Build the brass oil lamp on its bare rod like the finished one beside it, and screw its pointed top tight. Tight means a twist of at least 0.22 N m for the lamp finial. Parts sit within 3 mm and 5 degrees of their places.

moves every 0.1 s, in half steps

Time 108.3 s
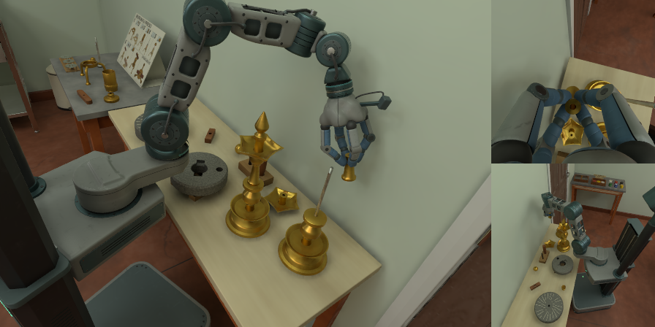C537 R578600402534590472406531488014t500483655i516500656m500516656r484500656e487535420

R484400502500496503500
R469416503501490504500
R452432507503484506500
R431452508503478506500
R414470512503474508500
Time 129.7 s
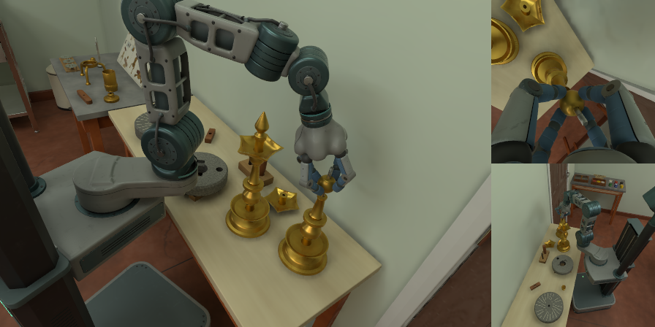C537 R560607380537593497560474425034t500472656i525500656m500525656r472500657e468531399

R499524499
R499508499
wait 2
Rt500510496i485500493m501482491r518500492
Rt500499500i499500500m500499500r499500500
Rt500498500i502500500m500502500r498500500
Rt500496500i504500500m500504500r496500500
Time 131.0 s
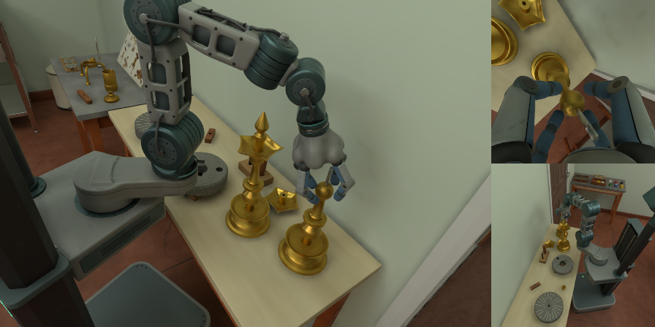C537 R560610380537593497560474425052t500464657i536500657m500535658r464500657e468531399

R492478500
R483454503
R473428505
R476420513500504500500t500499500
R491430527500510503500
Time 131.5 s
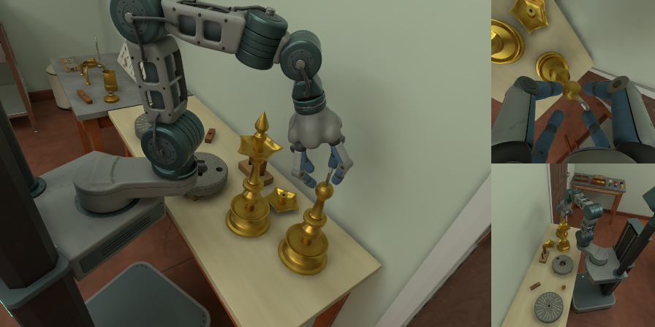C537 R555597381537593496559473424052t500465657i536500657m500536658r464500657e461532401

R518456551500518503500
R542484571500526503500
R547504584500530503500
R534514591500534503500
R509516595501534501500
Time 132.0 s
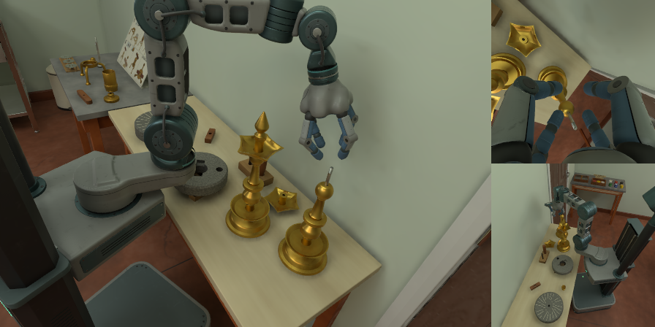C537 R563593399532594489541476412053t500464657i536500657m500536658r464500657e470531408

R478518598501534501500
R457520594501534501500
R448524592501532501500
R449534582501528504500
R456548569501524504500
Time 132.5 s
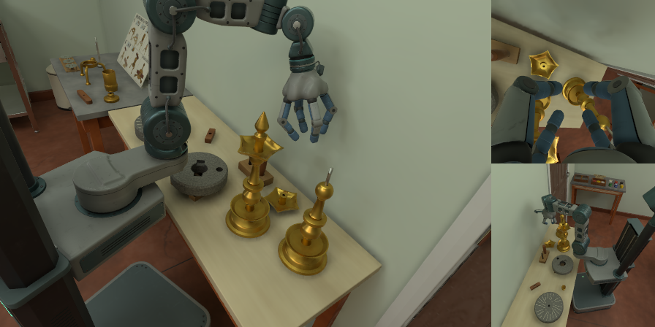C537 R553599423526595482514478403053t500464657i536500657m500536658r464500657e468531420

R466564553501520501500
R477578539501514501500
R485590524501508501500
R493602510
R497612503
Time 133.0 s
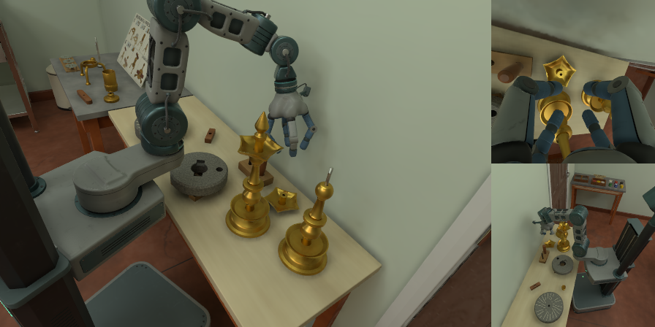C537 R547620432523595479502478402053t500464657i536500657m500536658r464500657e470532426

R499614501
R500612500
R500604500501500499500
R500584500
R500556500
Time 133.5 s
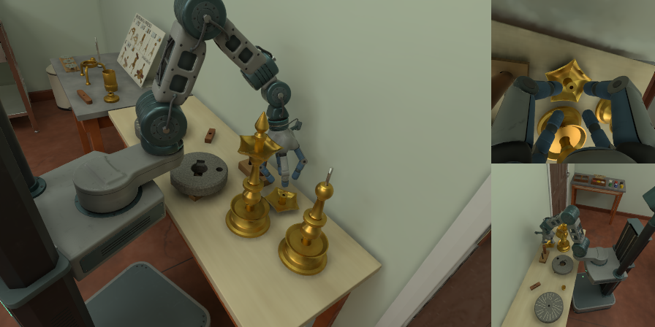C537 R547648432523595479502478402053t500464657i536500657m500536658r464500657e483536431

R500530500
hold
R501502499
hold
hold
hold
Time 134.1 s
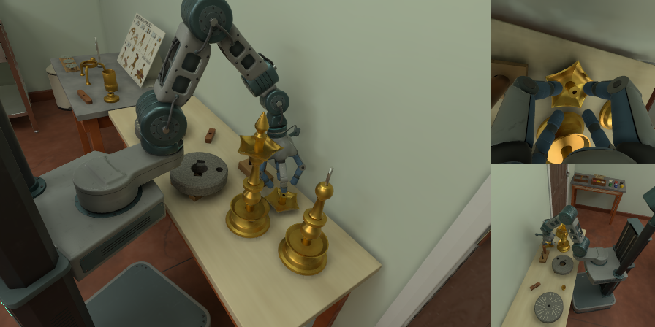C537 R547652432523595480502479402053t500464657i536500657m500536658r464500657e485537432

hold
R504514496t500510500i490500500m500494499r510500500
R508532491
R511552488t500505500i496500500m500494500r504500500
R512558487t500503500i496500500m500495500r504500500
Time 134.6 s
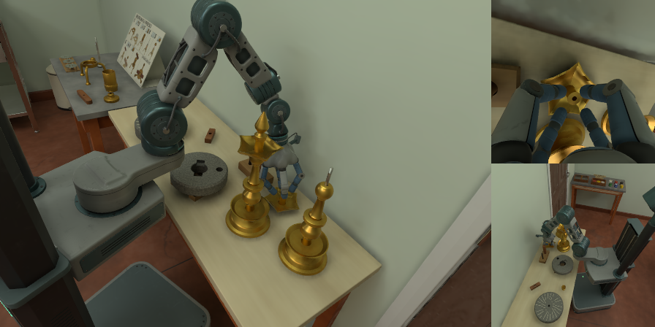C537 R549660430523595479502478402039t500472657i528500657m500530657r472500657e491540433

R508546491m500496500
R504528496t500503499i496500499m500497499r504500499
Rt500510496i486500494m500487494r513500494
Rt500503499i496500499m500496499r504500499
R500500500t500506498i491500497m500490497r509500497
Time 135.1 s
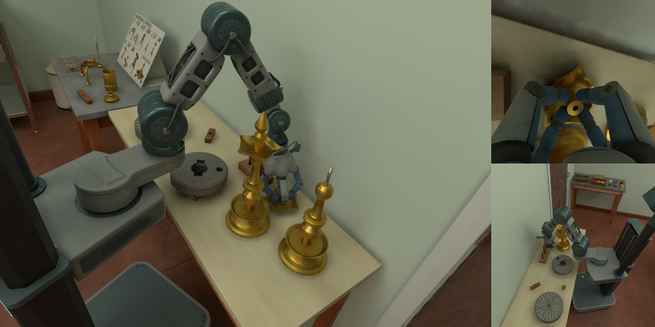C537 R550665429523595480502479402023t500479655i520500655m500521655r480500655e496543434

Rt500495502i506500503m500505503r493500503
Rt500495502i507500503r492500504
Rt500500502i506500502r494500503
Rt500503501
Rt500504500
Rt500505500
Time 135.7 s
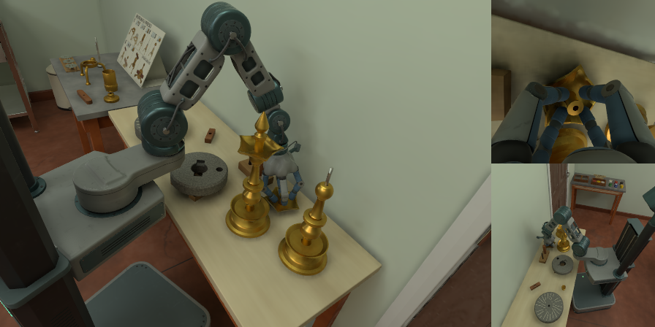C537 R549665429523595480502479402028t500479657i526500657m500526657r474500658e496543434

Rt500505500
Rt500505500
Rt500506497i490500496m500489496r512500495
Rt500511493i479500490m500479490r523500489
Rt500516489i471500484m500471484r529500483
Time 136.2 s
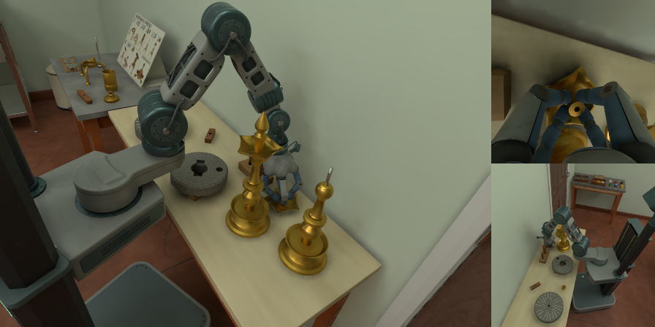C537 R549665429523595480502479402017t500485656i518500654m500521656r482500655e496543434

Ri479500488m500475485r522500487
R500494500
R500486500
R500474500t500513493
R500462500
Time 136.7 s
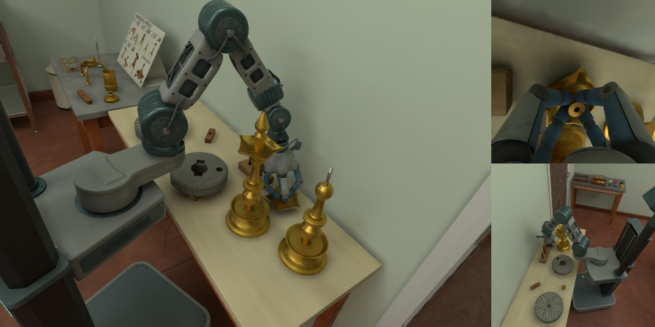C537 R550662429523595480502479402016t500486655i517500654m500521656r482500654e495542433

R500458500
R500466500
R499480501
hold
R500496500
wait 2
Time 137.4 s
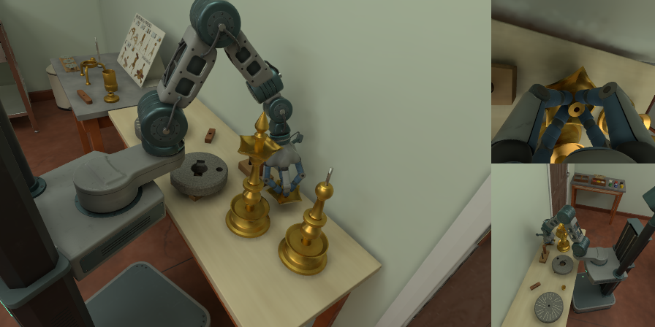C537 R550656429523595480502479402016t500486655i517500654m500521656r482500654e490539431

R504484499500496500500
R511466497499490501500
R521436493499480501500
R531414488499474501500
R535398487499468501500
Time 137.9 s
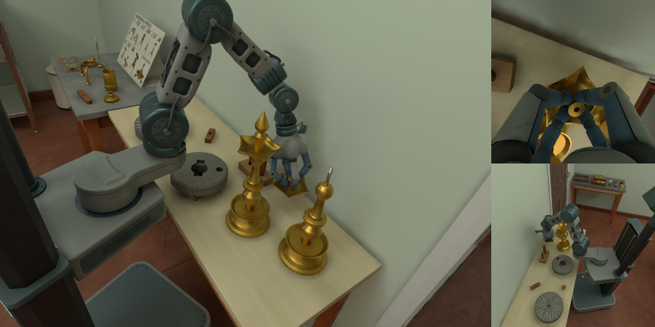C537 R554645428525595482515478404016t500486655i517500654m500521656r482500654e485536427

R538392487499466501500
R539390488499466501500
R539392485499468501500
R532394481499466501500
R525396477499466501500
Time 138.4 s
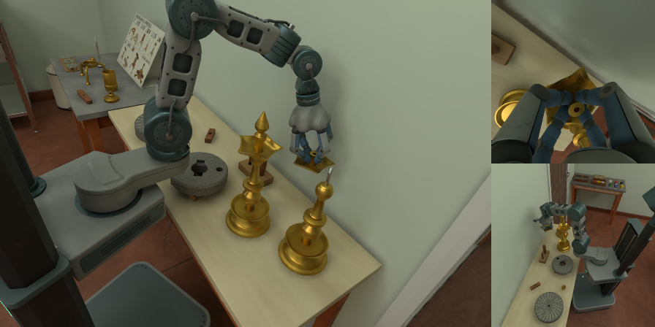C537 R563617424528595489544477413016t500486655i517500654m500521656r482500654e478532419

R509400467499466501500t500512493i480499489m499475485r521499488
R496406458499466501500
R481410448499468499500i481499488m499475485r521499487
R469416440499468499500i481499488m499475485r521499487e458496457
R463424431499468501500i481499488m499475485r521499487
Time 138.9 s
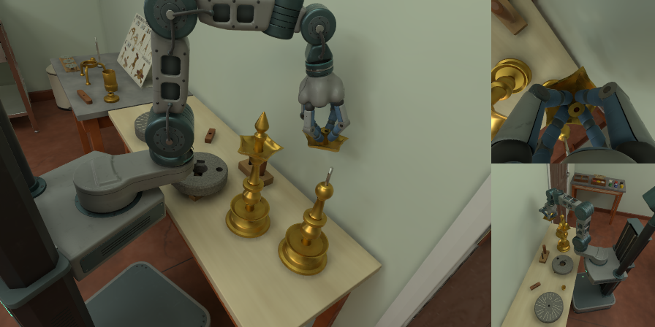C537 R561593413530595497568476430016t500486655i517500654m500521656r482500655e470531409

R466434423499472501500i481499489m499475485r522499487
R477454414499478501500i481499489m499475485r522499487
R491474408499486501500i481499489m499475485r522499487
R507496404i481499489m499475485r522499487
R514510411500498500500i481498489m499475485r522498487
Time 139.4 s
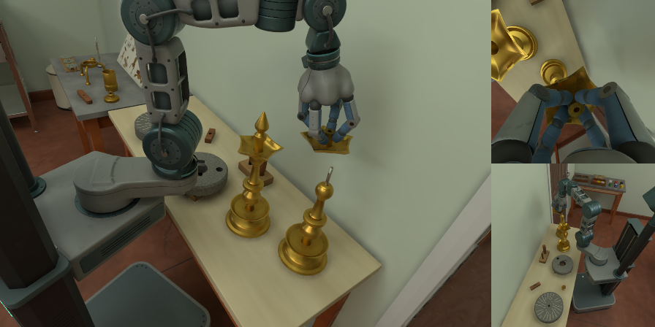C537 R557583391529596501579476444016t500486655i517500654m500521656r482500655e467531398

R511510433i481498489m499475485r522498487
R506504459i481498489m499475485r522498487
R504500482i481498489m499475485r522498487
Rt500512494i481498489m499475485r522498487
Ri481498489m499474485r522498487
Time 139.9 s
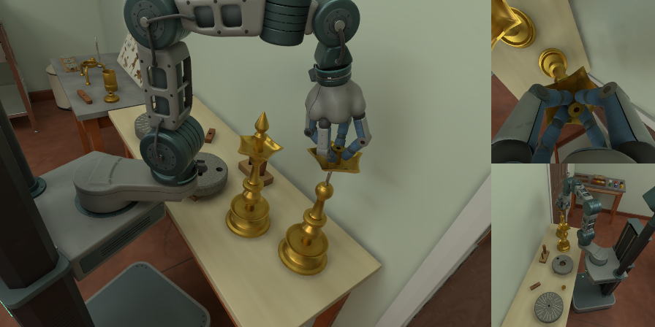C537 R559585381529596501579476444016t500486655i517500654m500521656r482500655e470531394

Ri481498489m499474485r522498487
Ri481498489m499475485r522498487
R499500499501500501500i481498489m499475485r522498487
R499502499503500503500i481498489m499475485r522498487
R499506499503500506500i481498489m499475485r522498487
